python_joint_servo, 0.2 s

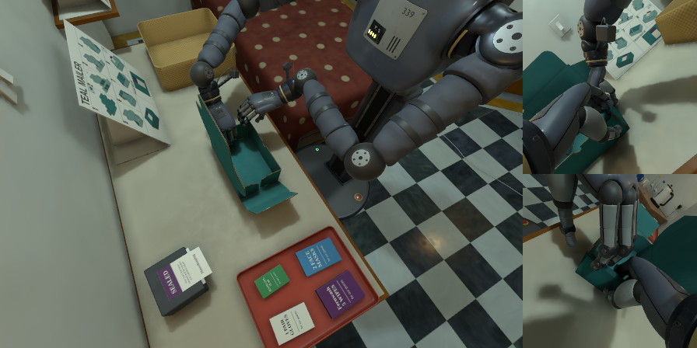R joints 56 42 -74 80 101 -60 -67, 520 -160 832, 0 0 -100, -3 100 0, 7, tips 16 42 122, 21 64 125, 4 63 124, -13 62 121, -27 63 110. L joints 51 3 -96 103 -8 -85 85, 436 -154 883, 36 -11 -93, -88 30 -37, 44, tips 15 -17 124, 21 -76 125, 4 -76 125, -13 -77 122, -27 -79 109. Torso joints 736. Camera 714 338 1513, -27 -39 -88, -85 52 3
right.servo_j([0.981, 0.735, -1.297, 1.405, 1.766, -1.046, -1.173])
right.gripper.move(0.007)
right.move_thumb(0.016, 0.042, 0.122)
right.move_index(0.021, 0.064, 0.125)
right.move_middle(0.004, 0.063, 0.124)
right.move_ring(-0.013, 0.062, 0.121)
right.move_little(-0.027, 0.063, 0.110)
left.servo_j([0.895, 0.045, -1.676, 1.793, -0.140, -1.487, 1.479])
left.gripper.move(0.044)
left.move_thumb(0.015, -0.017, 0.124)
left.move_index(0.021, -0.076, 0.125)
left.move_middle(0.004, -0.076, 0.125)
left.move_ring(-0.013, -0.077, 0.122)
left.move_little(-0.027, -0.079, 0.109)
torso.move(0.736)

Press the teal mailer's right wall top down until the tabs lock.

right.servo_j([0.981, 0.733, -1.296, 1.398, 1.769, -1.048, -1.178])
right.gripper.move(0.000)
right.move_thumb(0.017, 0.066, 0.110)
right.move_index(0.020, 0.042, 0.116)
right.move_middle(0.004, 0.054, 0.120)
right.move_ring(-0.012, 0.059, 0.119)
left.servo_j([0.896, 0.051, -1.698, 1.774, -0.143, -1.464, 1.506])
